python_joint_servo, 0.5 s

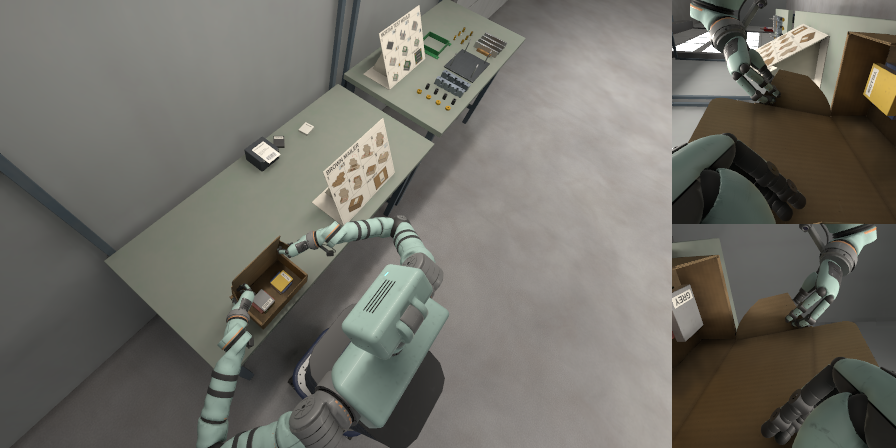R joints 33 49 -32 128 56 -56 -11, 475 -96 978, 69 10 -72, 12 96 24, 17, tips 11 13 105, 17 40 105, 4 45 106. L joints 34 55 -34 128 56 -49 -11, 475 113 977, 69 -10 -72, -12 96 -24, 18, tips 11 -14 105, 18 -44 106, 3 -45 105. Torso joints 261. Base. Camera 126 236 2045, 22 -44 -87, -78 -62 11
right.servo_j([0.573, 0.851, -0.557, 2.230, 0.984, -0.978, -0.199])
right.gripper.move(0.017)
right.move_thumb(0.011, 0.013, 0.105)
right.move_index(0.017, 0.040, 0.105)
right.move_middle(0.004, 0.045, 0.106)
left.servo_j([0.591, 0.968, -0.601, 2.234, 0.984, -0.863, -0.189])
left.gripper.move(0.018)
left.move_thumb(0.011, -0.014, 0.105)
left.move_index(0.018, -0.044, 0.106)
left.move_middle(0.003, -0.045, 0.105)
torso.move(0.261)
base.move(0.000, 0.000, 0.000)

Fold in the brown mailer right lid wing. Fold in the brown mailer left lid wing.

right.servo_j([0.576, 0.842, -0.563, 2.229, 0.976, -0.986, -0.193])
right.gripper.move(0.000)
right.move_thumb(0.014, 0.031, 0.102)
right.move_index(0.017, 0.031, 0.100)
right.move_middle(0.004, 0.042, 0.103)
left.servo_j([0.594, 0.957, -0.606, 2.231, 0.975, -0.869, -0.184])
left.gripper.move(0.000)
left.move_thumb(0.014, -0.034, 0.102)
left.move_index(0.017, -0.035, 0.102)
left.move_middle(0.003, -0.042, 0.104)
